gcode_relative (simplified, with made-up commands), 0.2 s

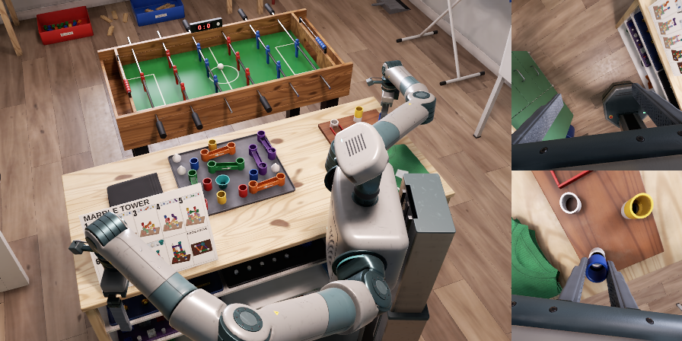R -191 -878 94, 0 0 -100, -21 -98 0, 34. L 628 272 500, 0 0 -100, 0 -100 0, 128. Base. Camera 295 916 1610, 3 -70 -72, -100 -3 -2

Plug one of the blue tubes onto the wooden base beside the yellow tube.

T1 G91 G1 X-0.5 Y0.2 Z-9.4 A-0.1 B-0.3 C0.0 S24.2
